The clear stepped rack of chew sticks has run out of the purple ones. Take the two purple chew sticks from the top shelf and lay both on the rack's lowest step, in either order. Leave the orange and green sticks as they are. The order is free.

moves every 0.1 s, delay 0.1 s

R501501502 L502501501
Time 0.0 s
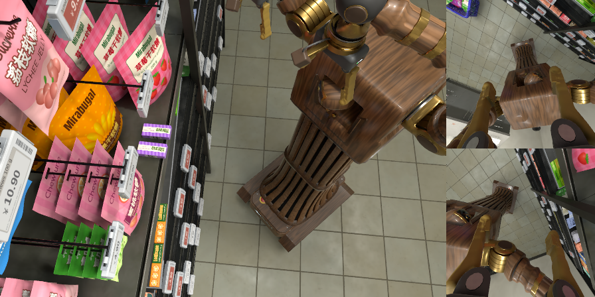C567 R514673412499600501436499577100e515649484 L549653353500600499436501577100e620624335

R499502498499502502500
R494506492499504505500e487500481
R487513484498508509500e485499477
R480519477497512513500e486497474 L502499501
R475523472496515515500e489493473
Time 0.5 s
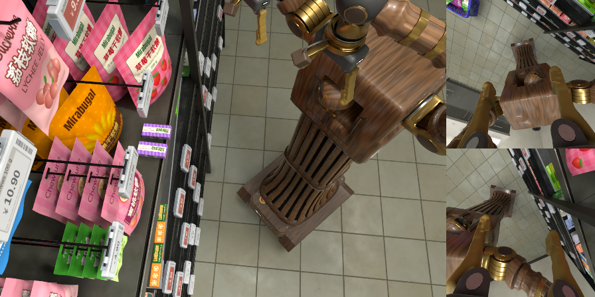C567 R511676409493600500441496581100e513649483 L549653353500600499436501577100e620624335

R473525470495516517500e491491470
R472525469495516518500e492489467
R472526469495517519500e492488464
R471526468495517519500
R471526468494517518500
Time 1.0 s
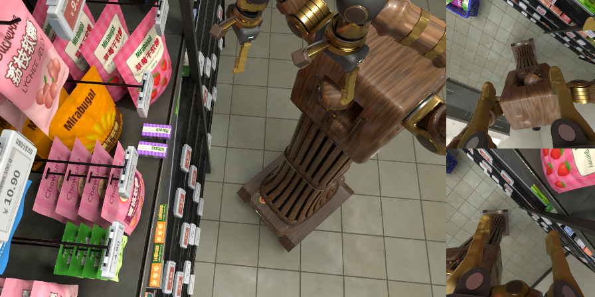C567 R500687396470595499462489592100e512646476 L549652353500600499436501577100e620624335

R471526469494516518500
R471526469495516518500
R471526469495516519500e493492442
R471526469495517519500e493495437
R472525468494517519500e493499434
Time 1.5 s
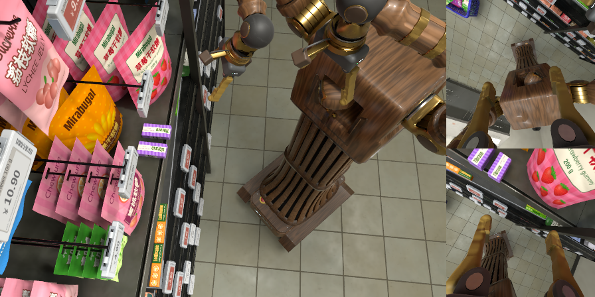C567 R487697384447585503488488599100e512640462 L549652353500600499436501577100e620624335

R472525469495517519500e494502430
R472525469495516519500e499503426
R472525470495516519500e501507424
R475523472495515517500
R479520476495513515500
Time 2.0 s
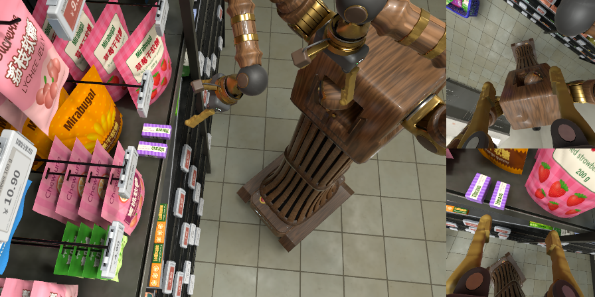C567 R475708371430570513513494599100e512638439 L549652353500600499436501577100e620624335

R485514483497509511500
hold
R498502498499502503500
R501500501
hold
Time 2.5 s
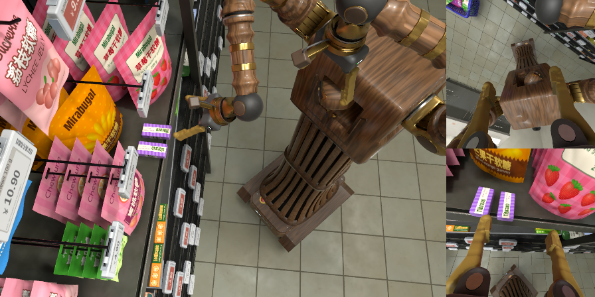C567 R470712365423561519524499597100e514640424 L549653353500600499436501577100e620624335

hold
hold
hold
R503499502
R503498503
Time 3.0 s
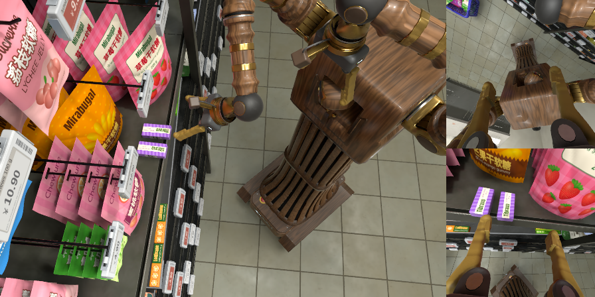C567 R470713365423561519524500597100e514640424 L549653353500600499436501577100e620624335

hold
hold
hold
hold
hold
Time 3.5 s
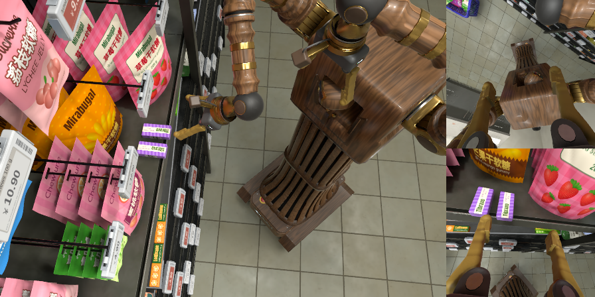C567 R470712366423561519524500597100e514640424 L549653353500600499436501577100e620624335

hold
hold
hold
R496508502
R490516502500499500500
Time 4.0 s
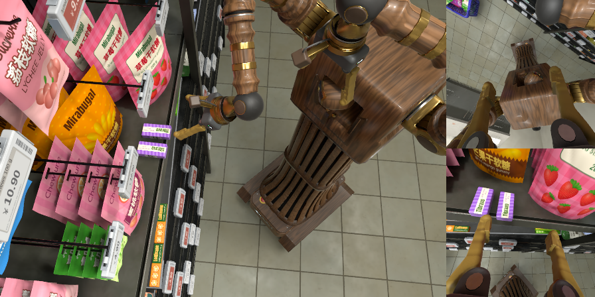C567 R470712366423561519524500597100e514640424 L549653353500600499436501577100e620624335

R484521502
R482520502e481523488
R481514503499499500500
R483508503
R485503503
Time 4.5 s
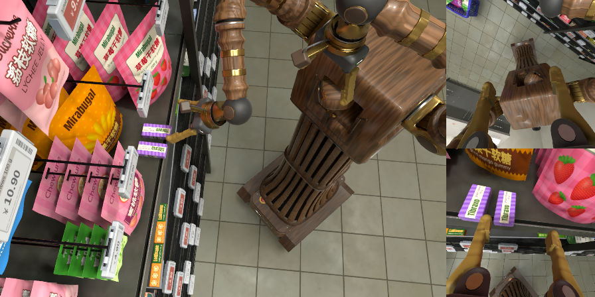C567 R463719366423561518523500597100e510644424 L549653353500600499436501577100e620624335

R490501504500501500500
R499500507500504500500
R508499512500509500500
R514499517500512500500
R517499522500515500500
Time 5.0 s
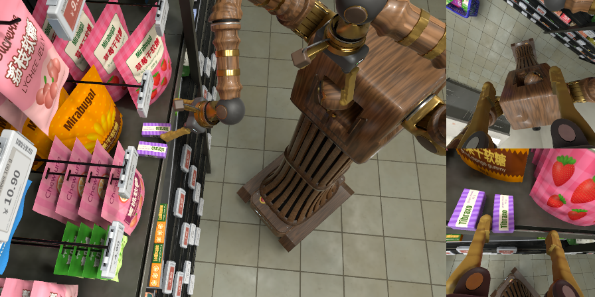C567 R460720368424562522528500596100e509645424 L549653353500600499436501577100e620624335

R517499525500516500500e496510487
R515499526500517500500
R511499528500518500500
R508499529500519500500
R505499528500519500500
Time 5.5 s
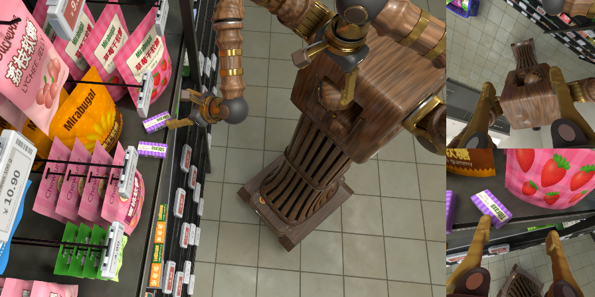C567 R466720378431562538548500588100e510644424 L549653353500600499436501577100e620624335

R503499524500517500500
R505497514500512500500
R508494503500507500500
R505491490e496513478
R498489480
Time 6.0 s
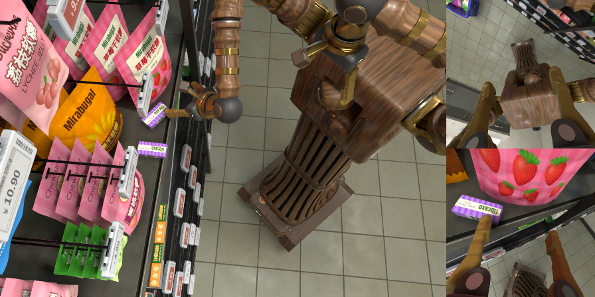C567 R467719384439562550563501577100e510644424 L549653353500600499436501577100e620624335

R485487469
R474486461
R471486460500500500500e496532455
R475488465e495533458
R485492478
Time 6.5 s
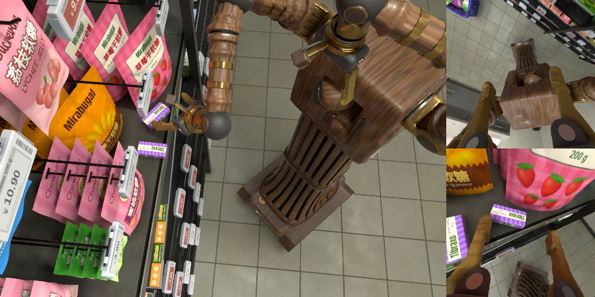C567 R459714370440562551565500576100e510647415 L549653353500600499436501577100e620624335

hold
R498498498
hold
hold
hold
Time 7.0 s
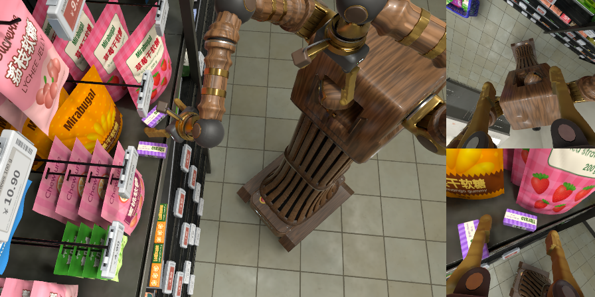C567 R456713366440562550564500577100e510651411 L549652353500600499436501577100e620624335

R495502507
R489505513500501500500
R485509517 L502500502
R484511518
R486512515
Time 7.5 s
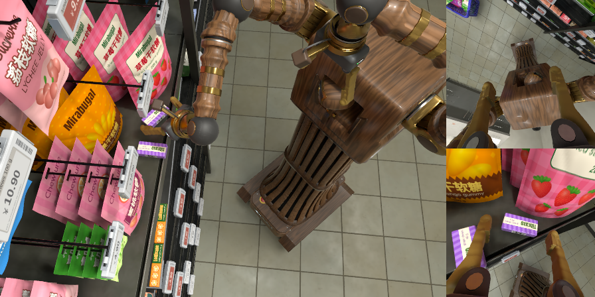C567 R452715369440562551565500576100e509651412 L549653353500600499436501577100e620624335

R490513512
R493513510
R495512509
R497508506
R499504504
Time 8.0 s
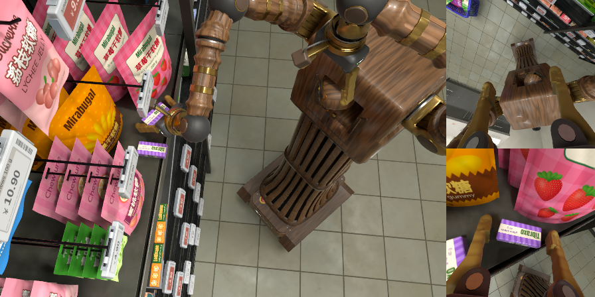C567 R448720373440562551565500576100e506653414 L549653353500600499436501577100e621624335

hold
hold
R502499502500500500468
hold
hold
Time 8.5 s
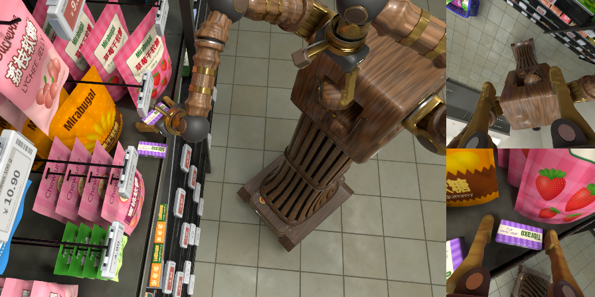C567 R447721373440562551565500576087e505653414 L549653353500600499436501577100e621624335

hold
hold
hold
R505489501500500500490e497514488
R508480500
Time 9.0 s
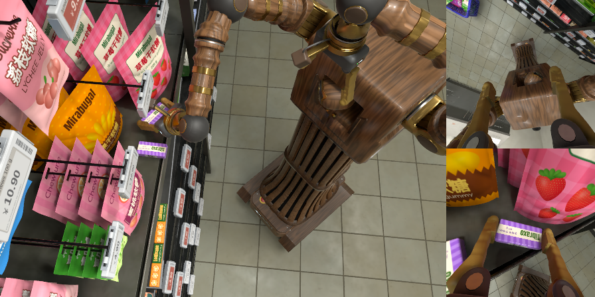C567 R447721373440562551565500576079e505653414 L549653353500600499436501577100e620624335

R516476498500498500500
R525478497500495500500
R540485495500490500500
R551491493500485500500e510490497
R554500492500482500500e509492497
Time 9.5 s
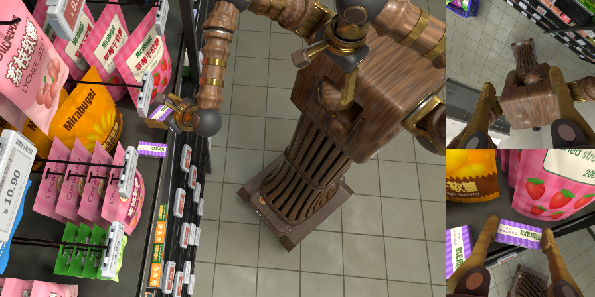C567 R456713372436562547559500581079e509648417 L549653353500600499436501577100e620624335

R550510493500481500500e505498495
R536526493500481499500e498508490
R521541493500480499500e490517486
R507554493500480499500e482527483
R499562494500479499500e478533481
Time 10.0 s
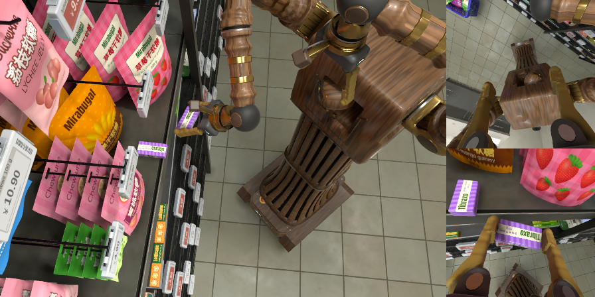C567 R470721368426561528536500593079e512644419 L549653353500600499436501577100e620624335

R496565494500479499500e477538480
R496564494499480499500e477539481
R497555495499482500500e480537483
R498543497499486500500e483533485
R500527499500491500500
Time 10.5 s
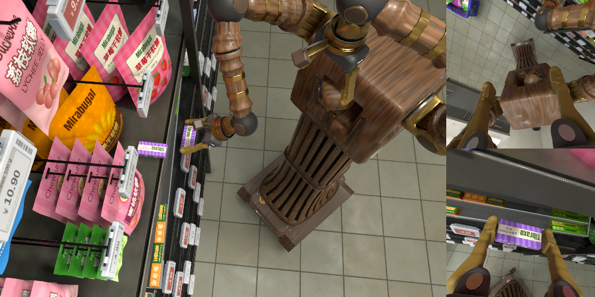C567 R468746365421561508510500600079e505654414 L549653353500600499436501577100e620624335

R501513500
R502505501
hold
hold
hold
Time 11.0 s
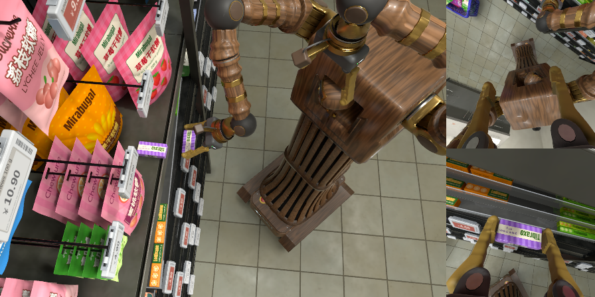C567 R468751364421561503504500600079e503658412 L549653353500600499436501577100e620624335

hold
hold
hold
hold
hold
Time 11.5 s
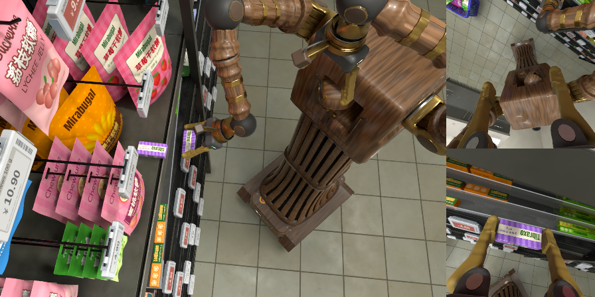C567 R468751364421561503504500600079e503658412 L549653353500600499436501577100e620624335

R492505505
R482511509500499500500
R470519514
R464523516500498500500
R464523514
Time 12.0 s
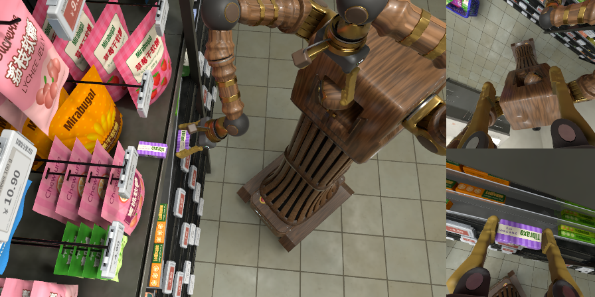C567 R461755367421562503503500600079e501660414 L549653353500600499436501577100e620624335

R469520510
R476514506
R483510504
R489506503
R494505502
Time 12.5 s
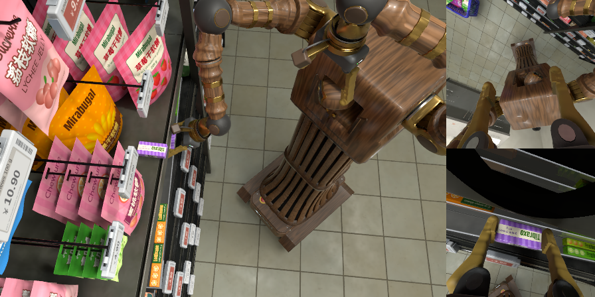C567 R450762370421562502502500600079e496666416 L549653353500600499436501577100e621624335

R497504501
R499504501
R500505502
R501506502
R501509502
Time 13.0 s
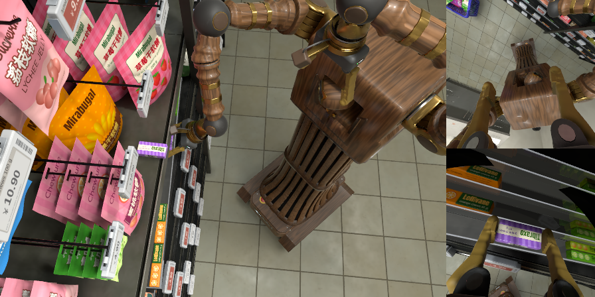C567 R448764370421562502502500600079e496668416 L549653353500600499436501577100e621624335

R502512502
R502514502
R502514502
R502510502
R502505502
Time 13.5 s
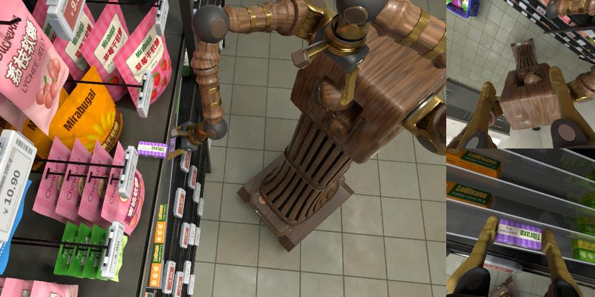C567 R448770370421562502502500600079e495671414 L549653353500600499436501577100e620624335

hold
hold
hold
R502500502500500500515
hold
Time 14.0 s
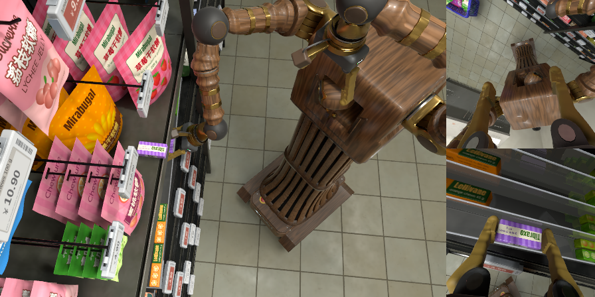C567 R448770370421562502502500600079e495672414 L549653353500600499436501577100e620624335

hold
hold
hold
hold
R503490501e499506498
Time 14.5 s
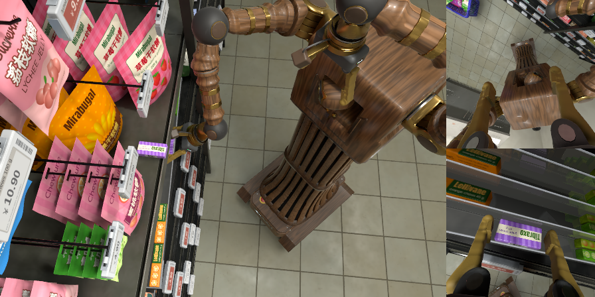C567 R448771370421562502502500600094e495672414 L549653353500600499436501577100e620624335

R505481501
R510474501
R517472501
R529471498
R539470494500499500506
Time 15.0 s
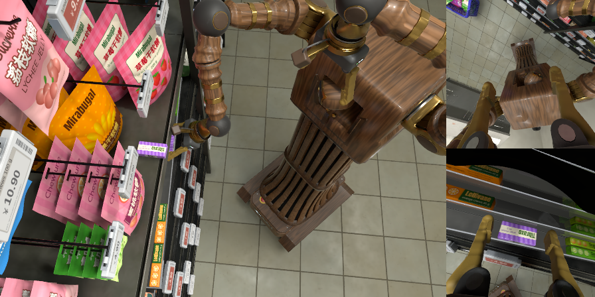C567 R451763370421562501502500600094e496668416 L549653353500600499436501577100e620624335

R542465486500495500500
R539460479500489500500
R533453472500484500500
R528448469500480500500e514476509
R522443470500479500500e512475516
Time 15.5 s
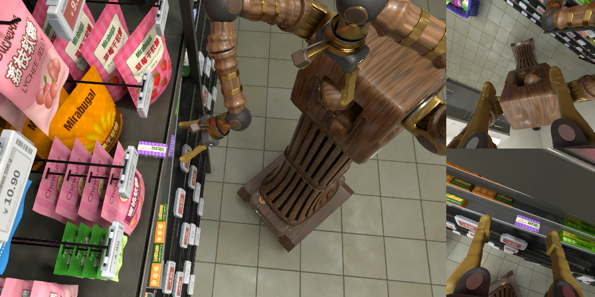C567 R466748362422562491490501599100e503656416 L549653353500600499436501577100e620624335

R518440474500479500500e511476522
R515437476500479500500e510477525
R514438478500479500500
R511445480500481501500
R509454482500484501500
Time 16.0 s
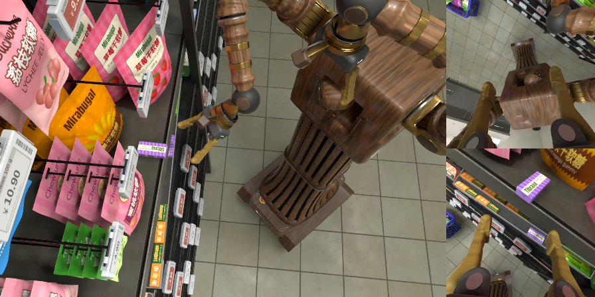C567 R472724351428562470461500592100e509643428 L549653353500600499436501577100e620624335

R506465481500487500500
R503474481499489500500
R502484485
hold
hold
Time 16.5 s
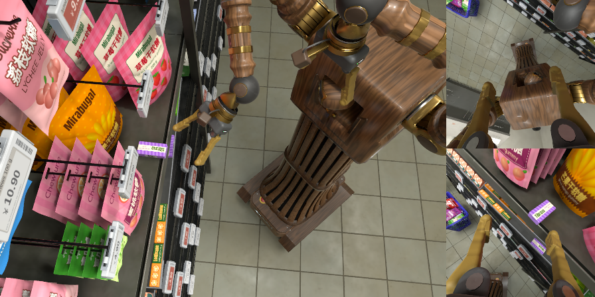C567 R473712343433561458447500585100e513638435 L549653353500600499436501577100e620624335

hold
hold
hold
R494507500501499500500
R486514499
R480519497501498500500
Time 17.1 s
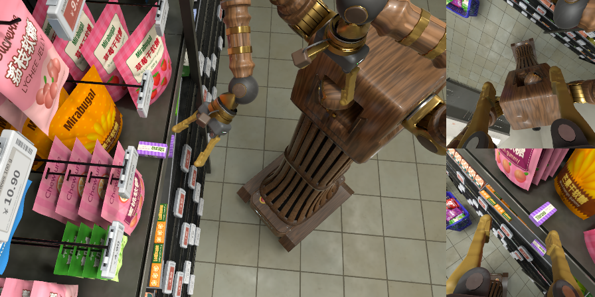C567 R472713343434561457446500584100e513638434 L549653353500600499436501577100e620624335

R478520495
R481516492
R486513489
R494507484
R501503480
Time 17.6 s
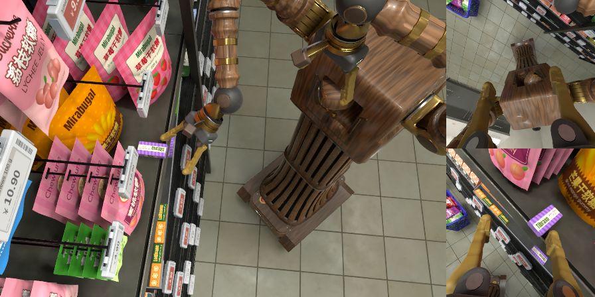C567 R464720339434562457445499583100e508643431 L549653353500600499436501577100e620624335

R505501477
R506500476
R504500476
R502500476
R499499476e496523468
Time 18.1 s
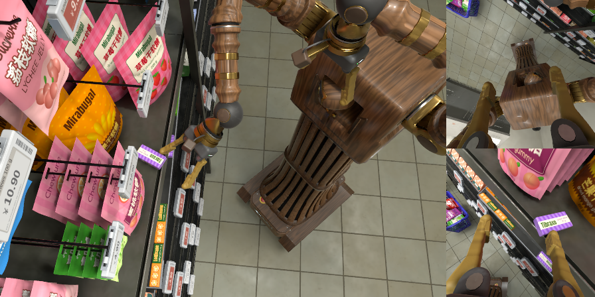C567 R464720329434562457445499583100e509645422 L549653353500600499436501577100e620624335

R497500476
R495499478
R495499481
R501496490
R507493501
